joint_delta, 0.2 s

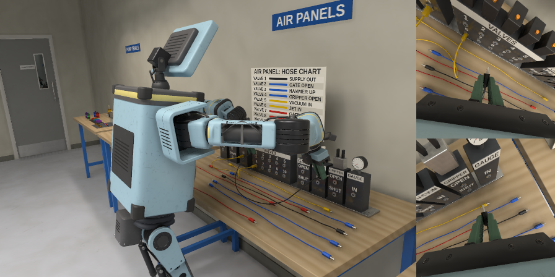R joints 107 69 -105 108 -109 69 -122, 487 -405 1019, 35 -9 -93, -24 -97 0, 12. L joints 100 15 -96 100 -114 81 -76, 483 2 1026, 40 -3 -92, 25 -96 14, 12. Torso joints 508. Base. Camera -471 -1133 1471, 51 82 -24, 84 -54 -5

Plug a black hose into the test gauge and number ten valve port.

R489519503453532457364488 L487431500419499459428488 B500500500
